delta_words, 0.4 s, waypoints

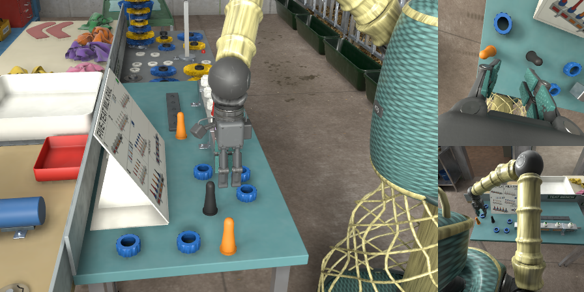R 28 552 840, 1 100 1, -14 -1 99, 50. Base. Camera 717, 1 50 87, 100 -2 0

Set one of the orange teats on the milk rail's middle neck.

R right 4 down 39 near 76 tipnear 1
